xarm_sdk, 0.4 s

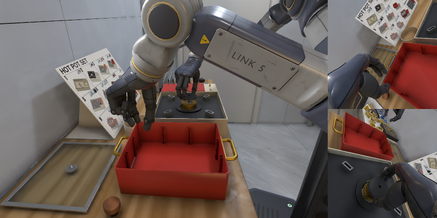R 405 67 117, 3 9 -99, 25 96 10, 50, tips 16 15 124, 23 81 125, 6 80 125, -10 43 56, -22 42 51. L 383 431 192, 0 0 -100, -97 26 0, 24, tips 15 -27 124, 24 -66 125, 7 -66 125, -10 -40 66, -21 -39 60. Base. Camera 161 735 399, 42 -80 -43, -89 -45 -5
right.set_servo_cartesian([405.4, 66.6, 116.8, 174.3, 0.5, 165.5])
right.set_gripper_position(447)
right.move_thumb(16.2, 15.2, 124.4)
right.move_index(22.9, 80.9, 125.4)
right.move_middle(6.0, 80.3, 124.9)
right.move_ring(-10.5, 42.9, 55.9)
right.move_little(-21.9, 41.7, 51.2)
left.set_servo_cartesian([382.8, 431.2, 192.1, -180.0, 0.0, -105.0])
left.set_gripper_position(211)
left.move_thumb(15.3, -27.3, 124.0)
left.move_index(23.8, -66.4, 125.1)
left.move_middle(6.6, -66.1, 125.1)
left.move_ring(-9.8, -40.4, 65.8)
left.move_little(-20.9, -39.2, 59.6)
base.move(0.0, 0.0, 0.0)

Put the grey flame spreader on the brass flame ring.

right.set_servo_cartesian([405.4, 66.9, 112.4, 174.2, 0.5, 165.4])
right.set_gripper_position(317)
right.move_thumb(16.2, 35.2, 120.4)
right.move_index(22.1, 70.9, 124.4)
right.move_middle(5.7, 71.8, 123.3)
right.move_ring(-10.7, 43.2, 55.6)
right.move_little(-21.5, 41.7, 51.2)
left.set_servo_cartesian([382.7, 431.2, 192.1, -180.0, 0.0, -105.0])
left.set_gripper_position(215)
left.move_thumb(15.2, -27.4, 124.0)
left.move_index(23.7, -65.7, 125.1)
left.move_ring(-9.9, -40.3, 65.7)
left.move_little(-20.7, -39.2, 59.7)
